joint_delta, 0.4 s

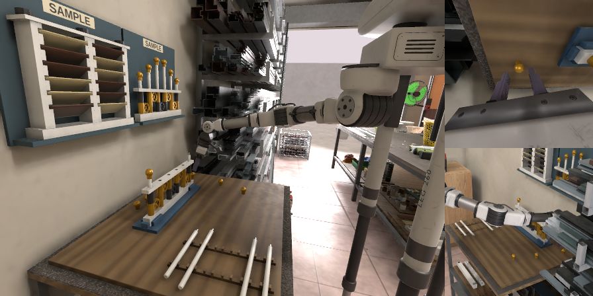R joints 62 81 -99 60 92 -61 -18, 854 -324 74, 30 8 -95, -26 97 0, 40. Torso joints 645. Base. Camera 448 700 447, 24 -94 -24, -96 -26 4

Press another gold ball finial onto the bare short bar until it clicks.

R468469504442492515477500 B500500500
